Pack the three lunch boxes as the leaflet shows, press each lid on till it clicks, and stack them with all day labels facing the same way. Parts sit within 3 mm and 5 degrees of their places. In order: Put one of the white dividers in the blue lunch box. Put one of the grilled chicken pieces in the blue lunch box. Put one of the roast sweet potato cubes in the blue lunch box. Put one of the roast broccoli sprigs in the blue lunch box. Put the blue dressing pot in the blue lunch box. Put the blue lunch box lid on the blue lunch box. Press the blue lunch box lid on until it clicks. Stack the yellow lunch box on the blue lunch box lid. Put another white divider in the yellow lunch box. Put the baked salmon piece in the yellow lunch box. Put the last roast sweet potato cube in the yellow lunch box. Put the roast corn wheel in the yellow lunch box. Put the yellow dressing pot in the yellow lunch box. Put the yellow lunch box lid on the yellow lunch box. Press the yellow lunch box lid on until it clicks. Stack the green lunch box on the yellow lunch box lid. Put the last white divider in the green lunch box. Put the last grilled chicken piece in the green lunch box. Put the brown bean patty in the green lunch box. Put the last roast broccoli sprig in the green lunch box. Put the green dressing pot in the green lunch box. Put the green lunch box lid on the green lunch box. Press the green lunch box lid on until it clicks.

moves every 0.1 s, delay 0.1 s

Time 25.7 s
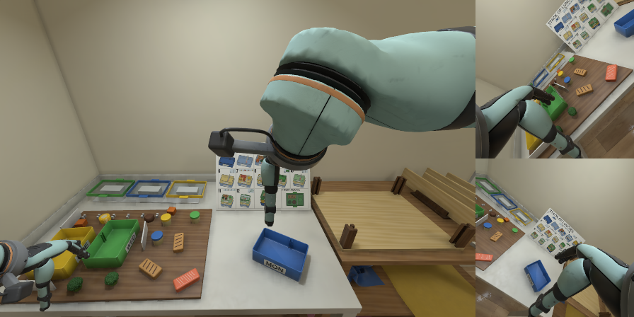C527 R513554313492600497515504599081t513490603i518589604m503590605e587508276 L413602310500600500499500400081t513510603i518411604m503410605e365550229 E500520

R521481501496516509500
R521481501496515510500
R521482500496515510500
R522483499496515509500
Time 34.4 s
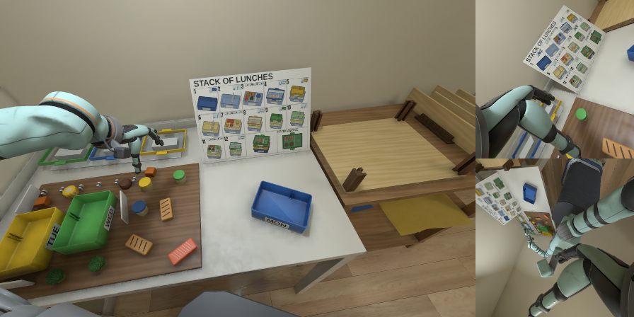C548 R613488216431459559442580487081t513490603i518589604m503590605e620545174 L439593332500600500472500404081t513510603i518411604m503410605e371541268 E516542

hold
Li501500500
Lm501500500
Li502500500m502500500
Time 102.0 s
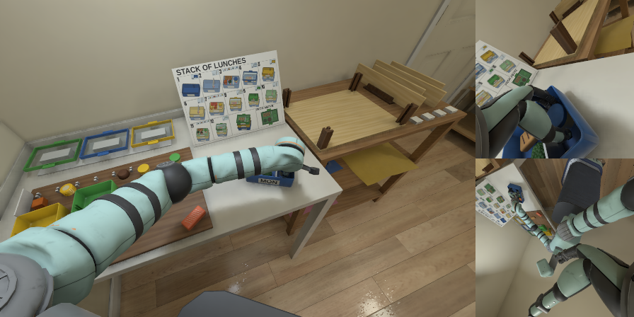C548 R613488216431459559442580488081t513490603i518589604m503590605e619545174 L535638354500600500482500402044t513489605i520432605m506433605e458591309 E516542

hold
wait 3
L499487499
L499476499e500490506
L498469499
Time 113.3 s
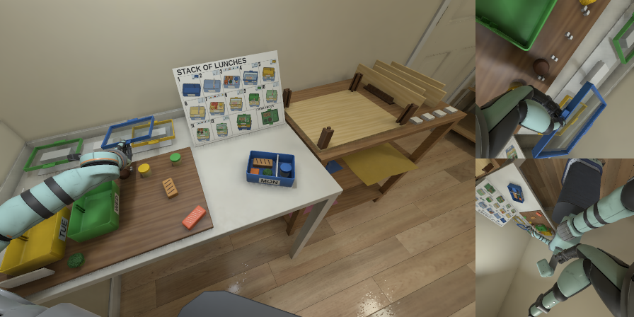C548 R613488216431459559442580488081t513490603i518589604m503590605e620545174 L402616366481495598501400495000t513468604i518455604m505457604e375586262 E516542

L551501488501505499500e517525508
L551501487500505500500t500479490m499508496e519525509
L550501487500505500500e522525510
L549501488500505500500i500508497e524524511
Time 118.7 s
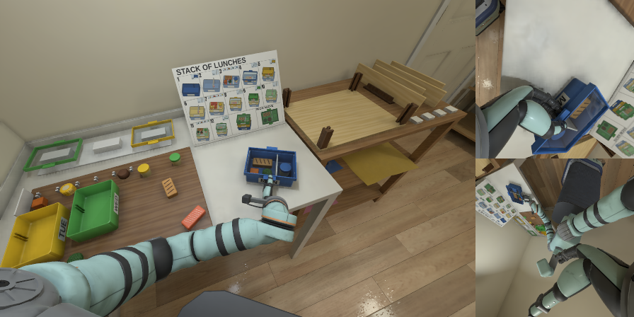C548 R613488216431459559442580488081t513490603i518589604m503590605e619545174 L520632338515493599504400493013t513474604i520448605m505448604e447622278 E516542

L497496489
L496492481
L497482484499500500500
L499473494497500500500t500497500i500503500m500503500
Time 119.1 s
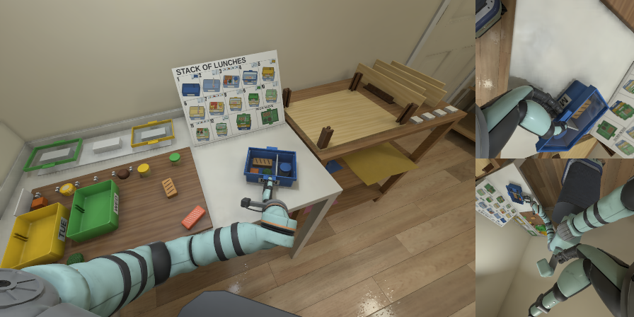C548 R613488216431459559442580488081t513490603i518589604m503590605e619545174 L519630334515494599504400493015t513475604i520447606m505447605e447623275 E516542

L500476504491499501500t500495500i500505500m500505500
L501484511486499502500
L502491516483499501500t500499500i500502500m500501500e524492506
L502494518482499501500t501492497i499505498m500504498e523488513
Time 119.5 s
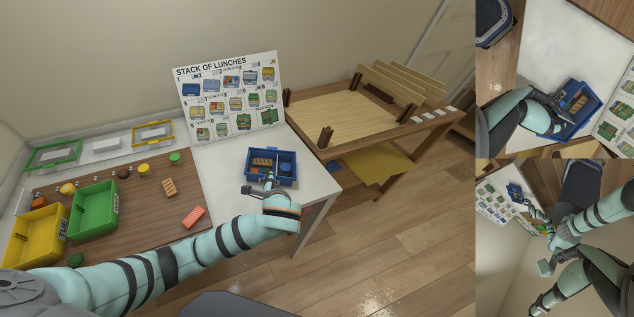C548 R613488216431459559442580488081t513490603i518589604m503590605e619545174 L519622335514507599506400506008t513471604i520451606m505451605e454623274 E516542

L502495518482500501500t500499499i500502499m500501499e522486516
L502495519482500502500t501492497i499504498m500505498e522484517
L502495519482499502500t501488496i499506498m500506497e522481519
L502495519482499501500t502482493i498508497m500509496e520479520
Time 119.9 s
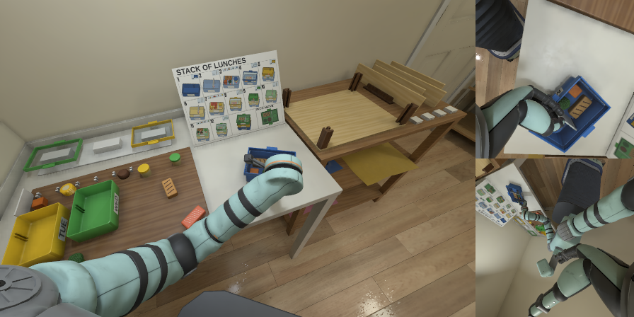C548 R613488216431459559442580488081t513490603i518589604m503590605e619545174 L521621343513534593508406533001t513467603i520455604m505453604e463618280 E516542

L502496519482500501500t502486494i498507497e518477522
L503497518483500501500t499508503i500496501m500495502e516475523
L502499516484500501500e510475523
L501501513487500501500m500495503e505477522
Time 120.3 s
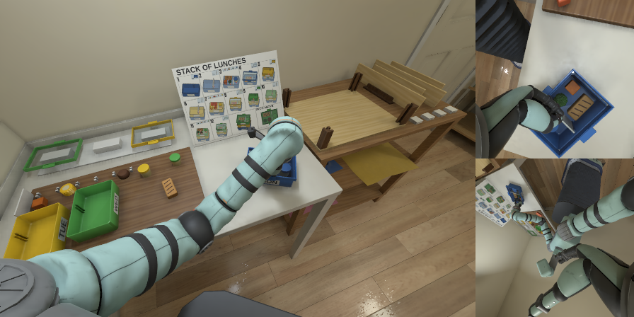C548 R613488216431459559441580488081t513490603i518589604m503590605e619545174 L522621351512558580510419558000t514461601i519455604m506457603e471608290 E516542

L500503508491500501500e501484516
L499506504494500500500e498490511
L498508502e495496507
L499509500e493499505
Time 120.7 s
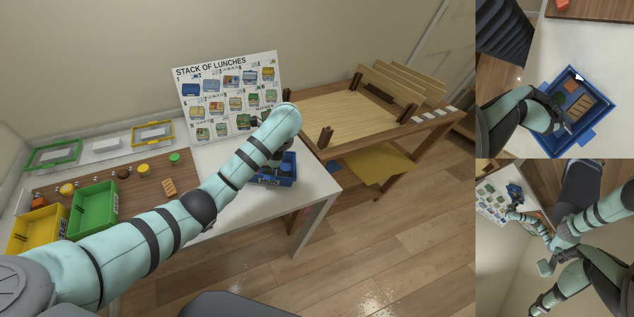C548 R613488216431459559441580488081t513490603i518589604m503590605e619545174 L523624355510570570511429570005t512469604i520452605m506452606e472600297 E516542

L499509499e493500504
L499508499e494499504
L498507500m500499500e495499504
L498508501m500496501e495499503
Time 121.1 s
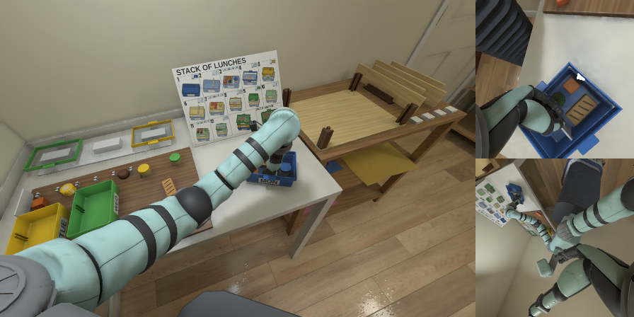C548 R613488216431459559442580488081t513490603i518589604m503590605e619545174 L523628356511571570510429570003t512469604i520452605m505456604e469600299 E516542

L499507501m500493502e497500502
L499503502i501497501m501490504e498499502
L499490503i501496502m501487505e497493508
L499474502i502495502m501486506e495485515
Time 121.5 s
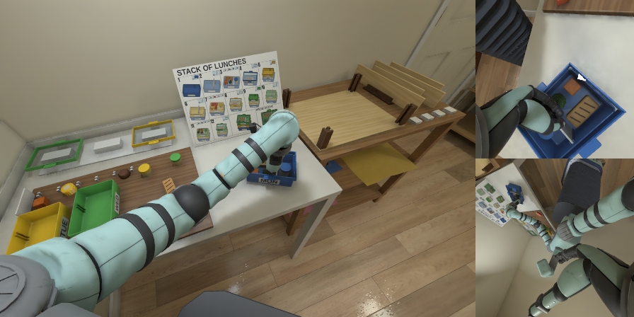C548 R613488216431459559442580488081t513490603i518589604m503590605e619545175 L523629356511571570510429570000t512469604i519455604m505460601e468600301 E516542

L499464500i501499501e494479519
L499461498i500501500m500501500e493474520
L498466498m500505498e494474518
L498474498e495478514
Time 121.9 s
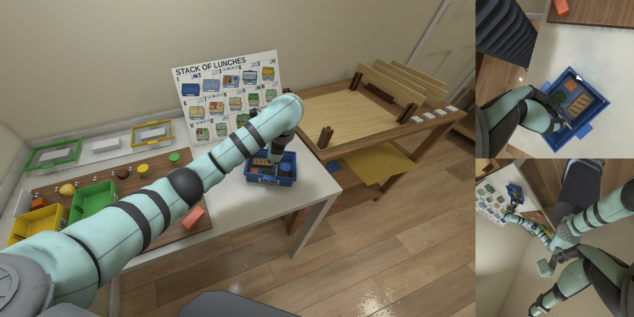C549 R613488216431459559441580487081t513490603i518589604m503590605e619545174 L523616355511570570510429570008t512469604i521451606m506447607e464591307 E516542

L499486499m500503499e498487508
L499495500
hold
hold
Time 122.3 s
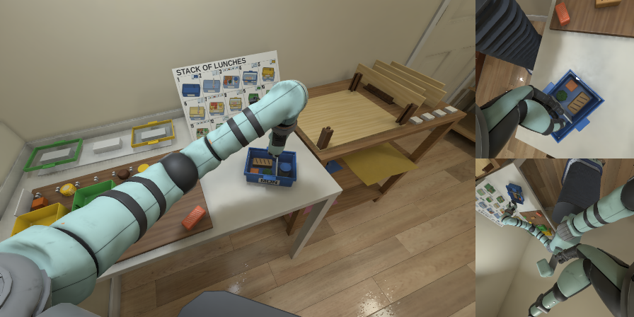C548 R613488216431459559441580488081t513490603i518589604m503590605e619545174 L523610356511570570510429570005t512470604i520452606m506452605e463586311 E516542

hold
hold
L498498499
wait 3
Lt500507502i501490501m500496501
Lt499526502i501469500m500479502
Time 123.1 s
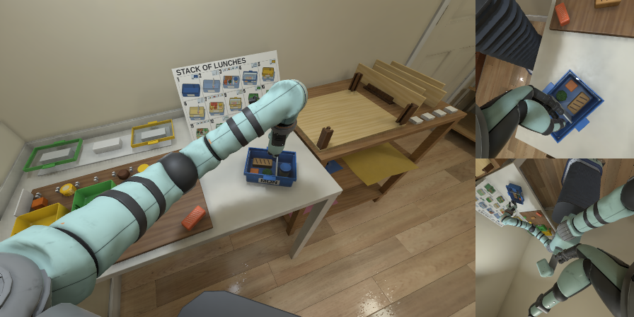C548 R613488216431459559442580488081t513490603i518589604m503590605e619545174 L523609356511570570510429570005t512470604i520452606m506452605e462586311 E516542

Lt499546495i502450492m499456497
Lt499550487i498450485m498448489
Lt500538484i497468486m498457484
Lt500523486i496485490
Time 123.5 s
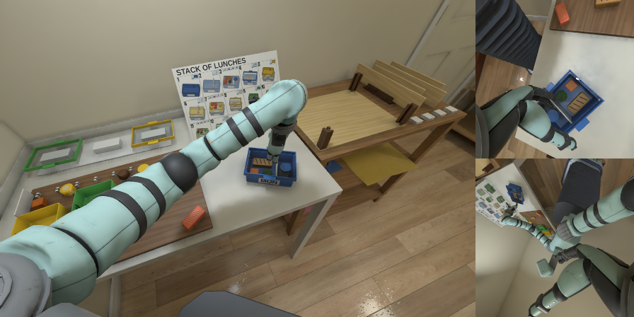C548 R613488216431459559442580488081t513490603i518589604m503590605e619545174 L523609356511570570510429570081t512508603i522408601m505414604e462586311 E516542

Lt501510492i498493494m499489492
Lt501504496
L497497499500499500500t501499501i500500501m500501502
L491493497498497498500t500497502m500502501e489495506
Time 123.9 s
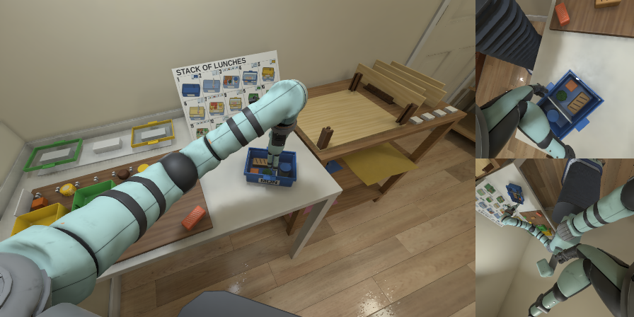C548 R613488216431459559442580488081t513490603i518589604m503590605e619545174 L523609356511570570510429570081t512530590i518391590m504390591e462586311 E516542

L483490494496495495500t500499502i500501502m500502502e477493510
L470494490495492493500t500496503i499503502m500502501e464500507
L460500486493489491500t501500500i500501500m500501501e455509501
L454503484492488490500e450513496
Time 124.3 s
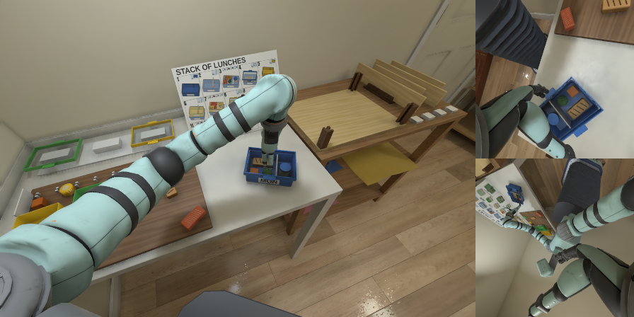C548 R613488215431459559441580488081t513490603i518589604m503590605e619545174 L515607353510573568501432573081t512528592i518392592m504392593e452584314 E516542

L452504483491487490500t500501499i500499499e449514492
L452504483491486490500e449513488
L452505484491486491500e450512483
L452505484491486491500e452511479
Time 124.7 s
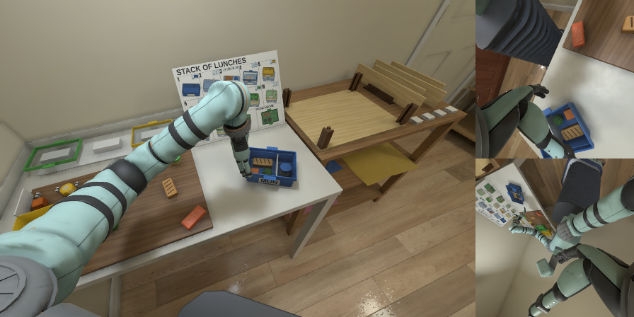C548 R613488215431459559442580488081t513490603i518589604m503590605e619545174 L496609346509579561476442578081t513528592i518393592m504393593e430591310 E516542

L451504483491486492500e453510475
L451504483491485492500e455509472
L451504484492485492500e457508468
L452505484492485493500e459506465
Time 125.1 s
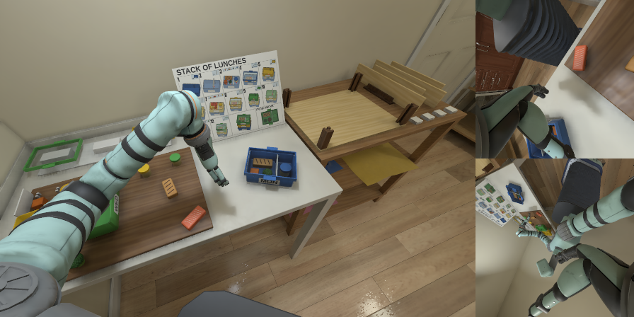C548 R613488216431459559442580488081t513490603i518589604m503590605e619545174 L475611339508585553452457577081t513528592i518393592m504393593e409595299 E516542

L452505483492485493500e462504463
L452504483492485493500e465503460
L452504484492484494500e469502459
L452505484492484495500e473500458
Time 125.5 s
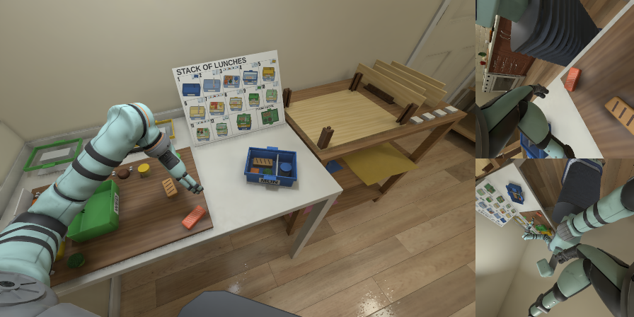C548 R613488216431459559442580488081t513490603i518589604m503590605e619545174 L455614332507589545432472568081t513528592i518393592m504393593e393598283 E516542

L452505483492484495500e475499457
L452504483492484495500e479498458
L452505484492484495500e483498459
L451505484493483496500e486496461
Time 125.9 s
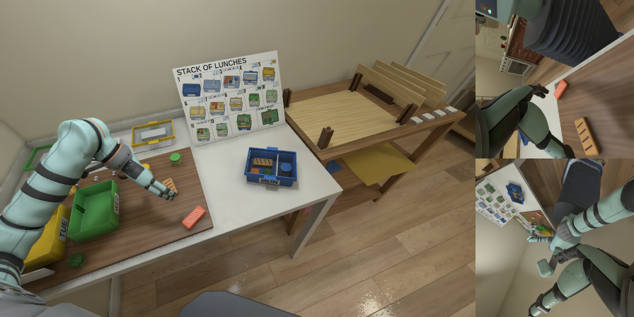C548 R613488216431459559442580488081t513490603i518589604m503590605e620545174 L434616325506593536416486552081t513528592i518393592m504393593e382598265 E516542

L451504483493483497500e488495463
L452504483492483497500
L452505484492483497500
L452505484493483497500
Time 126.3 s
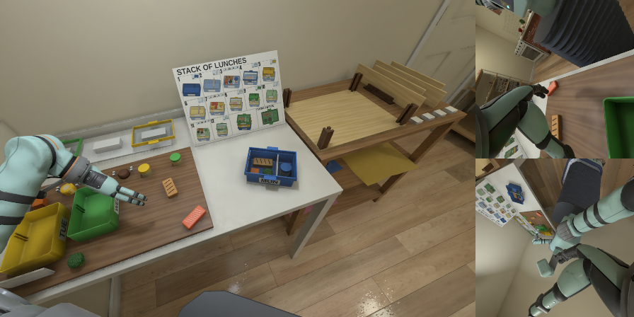C548 R613488216431459559442580488081t513490603i518589604m503590605e620545174 L413618317504596527405496530081t513528592i518393592m504393593e377596248 E516542

L452504484493483498500
L452504483493483499500e496493478
L452504483493483499500
L452505484493483499500
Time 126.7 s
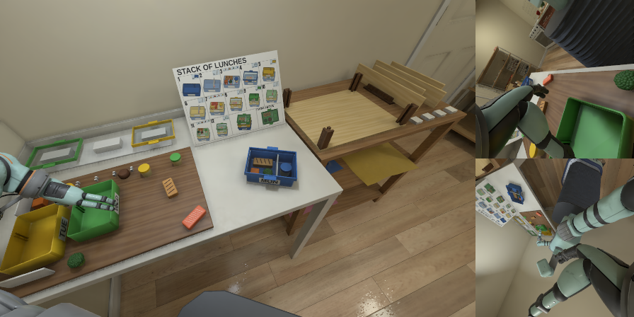C548 R613488216431459559442580488081t513490603i518589604m503590605e620545174 L393621310503598517400502505081t513528592i518393592m504393593e375592237 E516542

L452505484493482500500
L453504484493482500500
L455504484493483500500
L460504486494485501500e499497497
